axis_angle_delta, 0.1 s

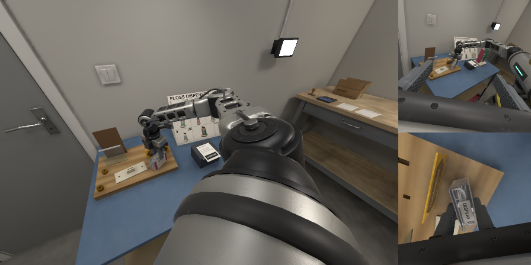R 441 -410 83, 0 -1 -100, -99 10 0, 32. L 375 247 496, 7 -98 -16, -99 -8 7, 110. Base. Head -66 37. Camera 76 -79 559, 33 -73 -60, -91 -41 0

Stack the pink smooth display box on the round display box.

right position: -0.1 0.0 1.0; rotation: 0.00 0.00 1.00 0.5; gripper: 2.9
base: 0.0 0.0 0.0
head: 0.1 0.0
